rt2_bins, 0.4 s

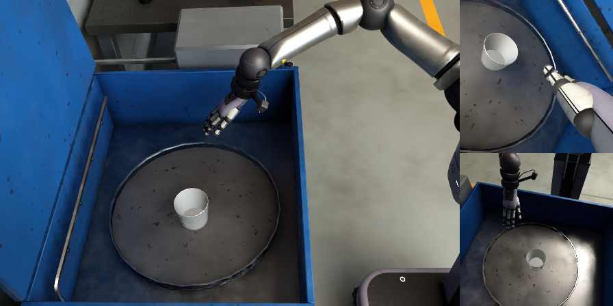R 589 -199 225, -27 -1 -96, 96 4 -27, 25, tips 46 87 63, 22 120 81, 4 129 86, -15 122 82. Camera 512 675 1186, 8 -63 -77, -100 -4 -7

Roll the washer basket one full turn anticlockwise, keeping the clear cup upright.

1 128 128 128 128 128 128 177 128 128 128 128 128 128 128 128 128 128 128 128
